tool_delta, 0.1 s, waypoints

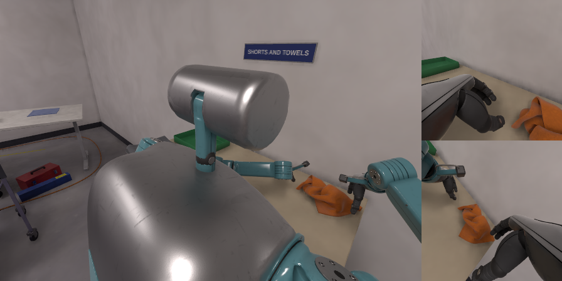R 490 444 497, 4 100 7, 50 -8 86, 80, tips 15 -1 125, 21 94 125, 4 95 126. L 389 533 752, 62 75 21, 25 7 -97, 36, tips 15 -23 124, 21 -73 125, 4 -74 125. Base. Camera 1438, 1 42 91, 100 -2 0

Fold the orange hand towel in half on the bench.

R500500500499499500499t500501500i500500500m500500500 L502504534504503496499t500498500i500502499m500502500 B500500500
